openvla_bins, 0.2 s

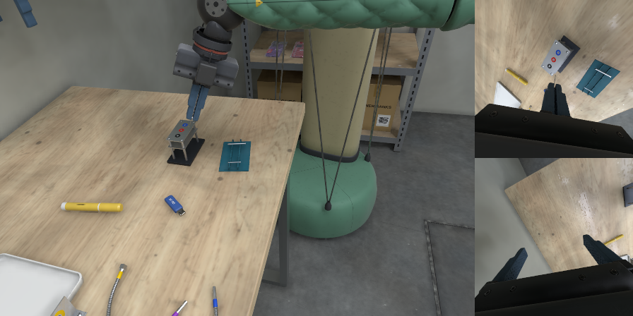R -478 -296 713, 10 75 65, 88 24 -41, 110. L -87 -89 666, -30 82 48, 95 21 24, 2. Camera 480, -9 -76 -65

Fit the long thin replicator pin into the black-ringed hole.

128 128 128 128 128 128 255 116 125 131 97 165 140 0
